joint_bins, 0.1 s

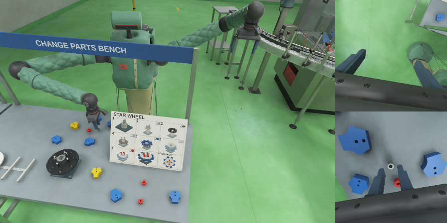R joints 99 45 -104 123 -89 80 -16, 631 -129 51, 0 0 -100, 100 4 0, 29. L joints 35 119 -11 98 119 -112 2, 418 739 514, 0 0 -100, 0 -100 0, 110. Torso joints 583. Base. Camera 1503 354 970, -75 -2 -66, -5 100 3

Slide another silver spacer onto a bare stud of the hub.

128 128 128 128 128 128 128 66 128 128 128 128 128 128 128 255 128 128 128 128
